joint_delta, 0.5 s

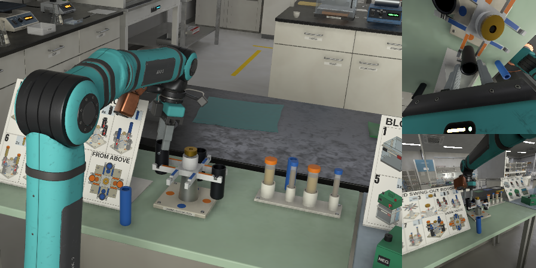R joints 22 1 98 6 86 -131, 615 -197 962, -6 14 -99, -95 -31 1, 37. Camera -808 -219 1570, 92 -5 -38, -3 -100 6

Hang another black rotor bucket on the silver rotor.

R500503539501456496490
